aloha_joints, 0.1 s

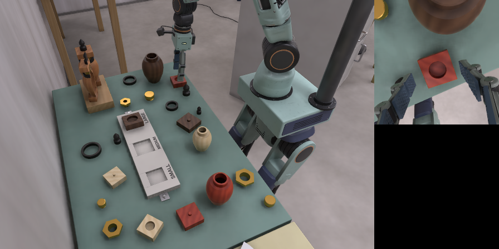R joints 29 19 -30 128 25 34 -67, 262 -309 969, 10 -2 -99, -19 -98 0, 78. Torso joints 401. Base. Camera 633 652 1673, -28 -65 -70, -92 40 0
[0.511, 0.324, -0.528, 2.234, 0.436, 0.600, -1.176, 0.56, 0.401, 0.000, 0.000, 0.000]

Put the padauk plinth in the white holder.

[0.560, 0.354, -0.484, 2.232, 0.463, 0.580, -1.295, 0.56, 0.401, 0.000, 0.000, 0.000]
